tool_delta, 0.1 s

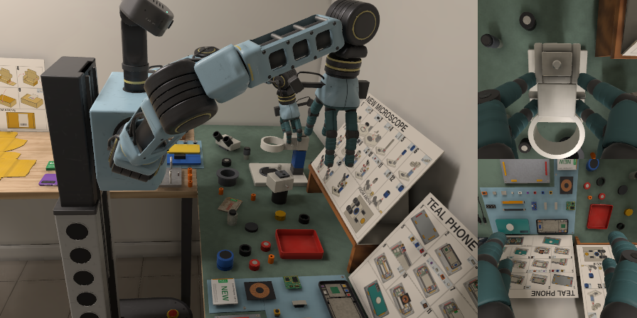R 190 304 680, 0 100 0, -12 0 99, 112, tips 19 -66 131, 19 66 131, -19 66 131, -19 -66 131. L 231 561 1300, 25 97 4, 12 1 -99, 42, tips 19 28 130, 19 -29 131, -19 -27 131, -19 26 130. Base. Camera 1530, 3 46 89, 100 -7 0

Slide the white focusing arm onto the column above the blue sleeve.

R500500500 L499500503500500500486t500474491i500539483m500536484r500466484 B500500500
